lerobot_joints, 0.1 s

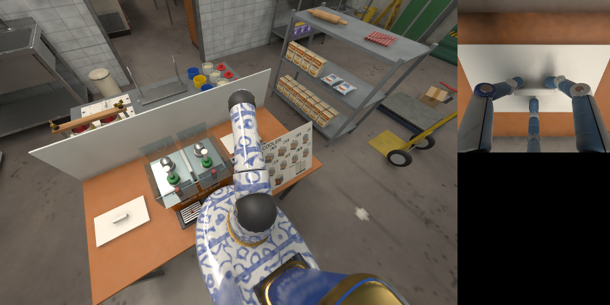R joints 23 71 -13 70 18 41 -102, 545 -288 33, 0 0 -100, 50 87 0, 42, tips 0 -29 147, 25 15 147, -25 15 147. Torso joints 587. Base. Camera 1 116 878, 47 -27 -84, -49 -87 0
{"j1.pos": 23.5, "j2.pos": 70.6, "j3.pos": -12.5, "j4.pos": 70.2, "j5.pos": 18.1, "j6.pos": 41.1, "j7.pos": -101.8, "grip.pos": 30, "thumb_x.pos": 0.0, "thumb_y.pos": -28.9, "thumb_z.pos": 146.7, "index_x.pos": 25.3, "index_y.pos": 14.6, "index_z.pos": 146.5, "middle_x.pos": -24.8, "middle_y.pos": 14.7, "middle_z.pos": 146.6, "t1.pos": 586.9, "forward.pos": 0.0, "left.pos": 0.0, "turn_left.pos": 0.0}

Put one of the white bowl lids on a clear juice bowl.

{"j1.pos": 23.5, "j2.pos": 70.7, "j3.pos": -12.4, "j4.pos": 70.4, "j5.pos": 18.2, "j6.pos": 40.6, "j7.pos": -101.8, "grip.pos": 29, "thumb_x.pos": 0.0, "thumb_y.pos": -29.0, "thumb_z.pos": 146.7, "index_x.pos": 25.3, "index_y.pos": 14.7, "index_z.pos": 146.5, "middle_x.pos": -24.8, "middle_y.pos": 14.8, "middle_z.pos": 146.6, "t1.pos": 586.8, "forward.pos": 0.1, "left.pos": 0.3, "turn_left.pos": 0.0}
